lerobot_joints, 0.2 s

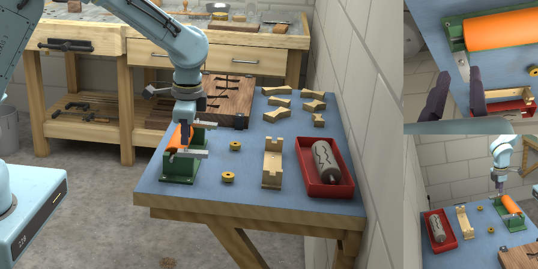R joints 0 24 22 105 -27 61 7, 511 137 108, 0 1 -100, -6 100 0, 30. Torso joints 460. Camera 683 -867 571, -12 90 -42, 99 15 3
{"j1.pos": -0.2, "j2.pos": 24.0, "j3.pos": 21.8, "j4.pos": 105.4, "j5.pos": -27.2, "j6.pos": 61.3, "j7.pos": 6.7, "grip.pos": 42, "t1.pos": 459.6}

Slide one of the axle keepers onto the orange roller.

{"j1.pos": -0.3, "j2.pos": 24.5, "j3.pos": 21.6, "j4.pos": 105.8, "j5.pos": -27.2, "j6.pos": 60.2, "j7.pos": 7.2, "grip.pos": 42, "t1.pos": 459.5}
